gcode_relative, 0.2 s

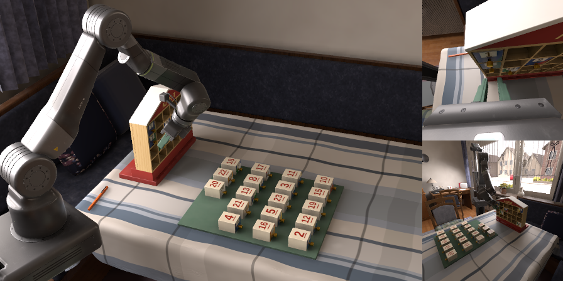R 546 20 171, -20 55 -81, 94 34 0, 21. Base. Camera -463 -1225 1134, 60 61 -52, 69 -72 -5

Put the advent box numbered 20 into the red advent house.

G91 G1 X14.9 Y-44.0 Z-3.1 A0.0 B0.0 C0.0 S54.0
